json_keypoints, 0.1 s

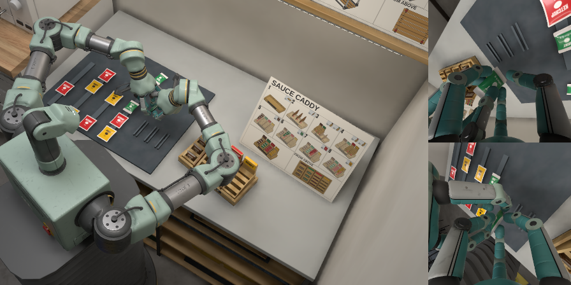R 487 133 175, -10 55 -83, 15 -82 -56, 17, tips 0 -17 147, 14 8 147, -14 8 147. L 480 158 160, 5 -32 -95, -17 93 -33, 33, tips 0 21 144, 25 -9 146, -25 -9 146. Base. Camera -181 -671 1575, 43 34 -84, 71 -70 9
{"right": {"points": [499.1, 67.4, 274.3, 483.9, 148.4, 185.2, 489.4, 117.9, 164.4], "thumb": [0.0, -17.4, 147.2], "index": [13.9, 8.4, 147.2], "middle": [-13.8, 8.5, 147.4]}, "left": {"points": [474.6, 196.5, 273.6, 475.9, 182.6, 151.4, 485.0, 133.0, 168.8], "thumb": [0.0, 21.4, 144.2], "index": [24.8, -8.6, 145.7], "middle": [-24.7, -9.3, 145.6]}, "base": [0.0, 0.0, 0.000]}

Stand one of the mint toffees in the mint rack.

{"right": {"points": [499.1, 67.3, 274.1, 485.0, 141.5, 180.3, 487.9, 125.0, 169.0], "thumb": [0.0, -8.4, 144.2], "index": [8.9, 4.4, 144.3], "middle": [-8.8, 4.5, 144.4]}, "left": {"points": [474.5, 196.3, 273.9, 477.2, 175.8, 154.2, 483.7, 140.1, 166.6], "thumb": [0.0, 20.4, 143.2], "index": [12.8, -7.6, 141.7], "middle": [-13.7, -7.3, 141.6]}}
